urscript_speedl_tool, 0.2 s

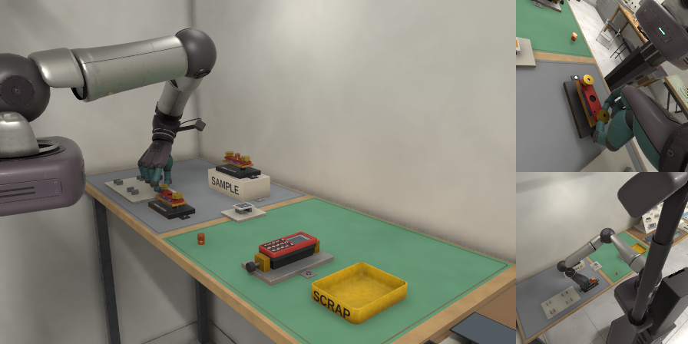R -264 337 1102, 0 100 0, -21 0 -98, 11, tips 17 29 107, 18 63 107, 7 45 63, -10 43 56, -22 42 51. Base. Camera 379, 0 25 97, 100 1 0

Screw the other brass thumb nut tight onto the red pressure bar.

speedl(in_tool([0.000, -0.002, -0.001, 0.02, 0.02, 0.18]), a=5)
rq_move(255)
set_thumb([0.000, 0.000, 0.000])
set_index([0.000, 0.000, 0.000])
set_middle([0.000, 0.000, 0.000])
set_ring([0.000, 0.000, 0.000])
set_little([0.000, 0.000, 0.000])
set_base([0.000, 0.000, 0.00])
